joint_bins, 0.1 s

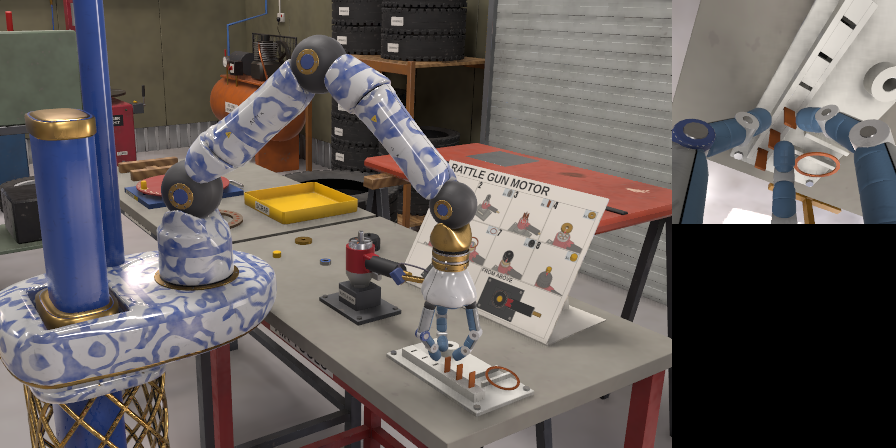R joints 45 40 -16 96 15 45 -68, 332 -413 68, 0 0 -100, 100 0 0, 24, tips 0 -20 146, 17 9 146, -17 10 147. Torso joints 588. Base. Camera -423 -1263 637, 51 81 -30, 85 -53 0

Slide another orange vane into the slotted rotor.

128 130 129 127 129 126 128 25 128 128 128 128 128 128 128 128 128 128 128 128 128
